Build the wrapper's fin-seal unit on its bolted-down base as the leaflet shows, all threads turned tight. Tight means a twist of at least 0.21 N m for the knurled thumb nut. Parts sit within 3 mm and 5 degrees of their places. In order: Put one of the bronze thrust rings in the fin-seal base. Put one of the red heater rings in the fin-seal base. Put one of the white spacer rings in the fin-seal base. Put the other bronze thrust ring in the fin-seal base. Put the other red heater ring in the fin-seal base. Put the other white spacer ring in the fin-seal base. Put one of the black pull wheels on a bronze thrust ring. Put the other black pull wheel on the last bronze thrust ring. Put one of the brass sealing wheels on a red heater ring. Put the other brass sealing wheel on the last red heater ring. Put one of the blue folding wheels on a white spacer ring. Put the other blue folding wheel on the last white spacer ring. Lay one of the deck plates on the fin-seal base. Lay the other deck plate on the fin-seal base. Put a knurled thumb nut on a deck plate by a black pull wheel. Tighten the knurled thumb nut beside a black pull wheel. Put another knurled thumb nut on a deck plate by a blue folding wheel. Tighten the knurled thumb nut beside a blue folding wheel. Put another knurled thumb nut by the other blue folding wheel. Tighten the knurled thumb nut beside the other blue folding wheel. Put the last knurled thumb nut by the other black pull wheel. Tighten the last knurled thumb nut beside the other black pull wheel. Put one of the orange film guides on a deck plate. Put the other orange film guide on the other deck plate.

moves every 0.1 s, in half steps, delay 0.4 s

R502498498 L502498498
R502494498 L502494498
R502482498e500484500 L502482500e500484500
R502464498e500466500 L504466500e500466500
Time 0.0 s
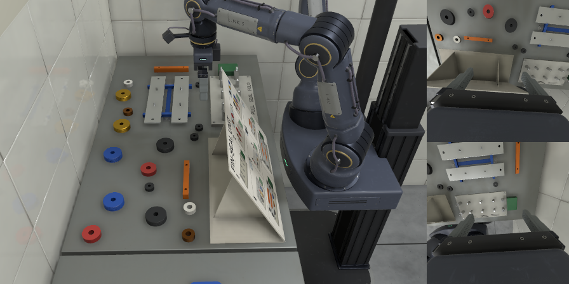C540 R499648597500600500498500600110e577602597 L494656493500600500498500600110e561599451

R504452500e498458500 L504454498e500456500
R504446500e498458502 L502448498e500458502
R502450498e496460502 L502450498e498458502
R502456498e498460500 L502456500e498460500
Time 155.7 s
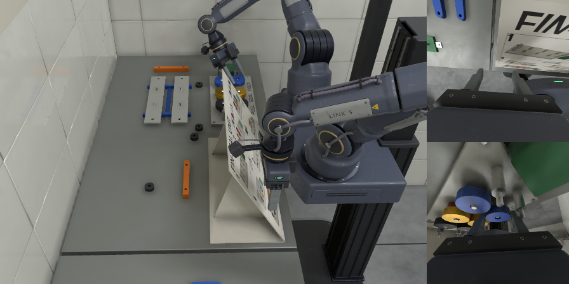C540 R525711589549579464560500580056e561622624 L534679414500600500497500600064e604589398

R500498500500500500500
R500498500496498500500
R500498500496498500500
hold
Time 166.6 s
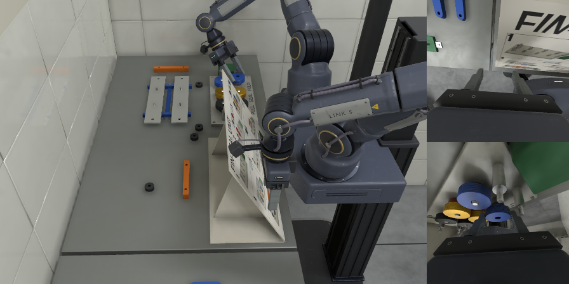C540 R525709589551577461559502581056e560621623 L534679414500600500497500600064e604589398

hold
R502498500500478500500
R502498500500456500500e468510497
R502496498502438500500
R502496500502428502500e456506489
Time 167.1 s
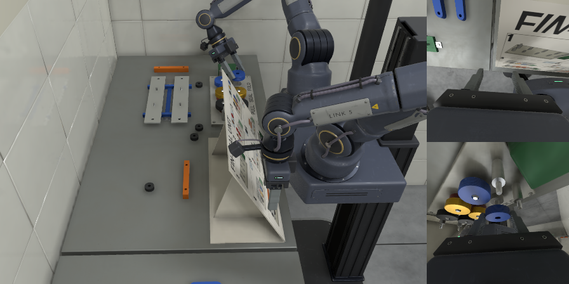C540 R525706589551577462559501581056e560619622 L534679414500600500497500600064e604589398

R502496500502422502500
R502498502500424502500
R502498502500432502500e472498487
R502498500500444502500
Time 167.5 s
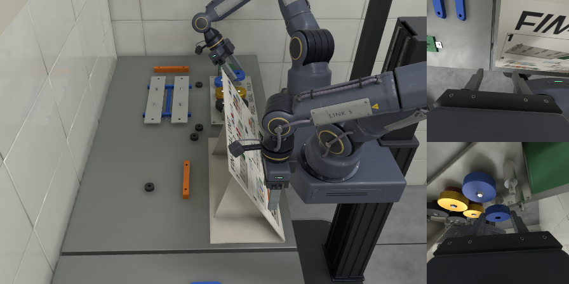C540 R525705590560577478533501594056e554620621 L534679414500600500497500600064e604588398

R502500500500460502500
R500500500500476502500
R502498500500488500500
R502498500
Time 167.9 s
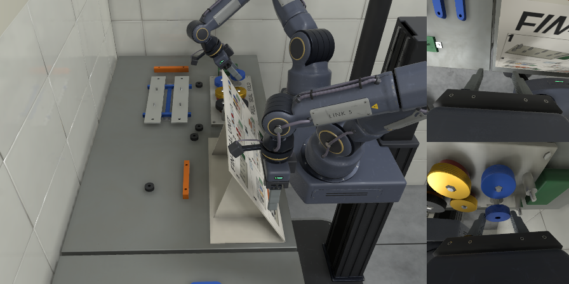C540 R525705590561578513479501598056e547619618 L534679414500600500497500600064e604588398

hold
hold
hold
R502502498
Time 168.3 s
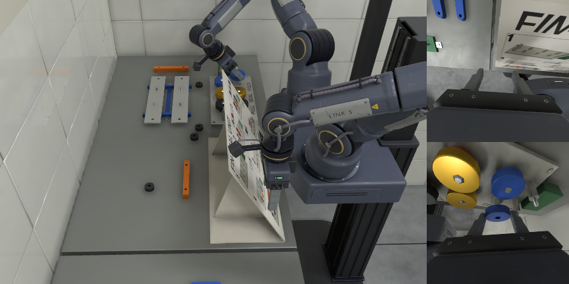C540 R525705590556578526458501591056e545619616 L534679414500600500497500600064e604588398

R502508498500502502500
R502510498
R502510500e498514506
R502510500
R502510500
